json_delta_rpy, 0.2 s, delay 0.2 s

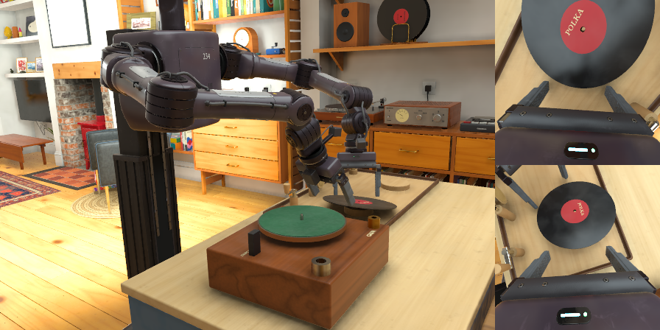R 519 28 842, 17 47 -87, 94 -34 0, 110. L 521 228 790, 9 -22 -97, -93 -37 -1, 110. Base. Camera 904 -1000 1202, -51 82 -24, 85 52 -5

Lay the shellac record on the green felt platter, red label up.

{"left": {"position": {"x": -0.5, "y": -3.3, "z": -0.3}}}
